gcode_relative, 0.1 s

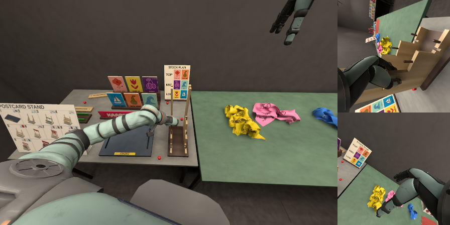R 491 -143 571, 0 0 -100, 100 0 0, 81, tips 13 -10 103, 18 89 104, 3 90 105. L 449 124 141, 48 13 -87, -26 97 0, 5, tips 13 -30 104, 20 -48 105, 6 -47 106. Base. Head 17 46. Camera 93 24 658, 62 20 -75, 30 -96 -1

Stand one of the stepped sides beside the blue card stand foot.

T2 G91 G1 X0.0 Y0.0 Z5.0 A0.0 B0.0 C0.0 S0.0
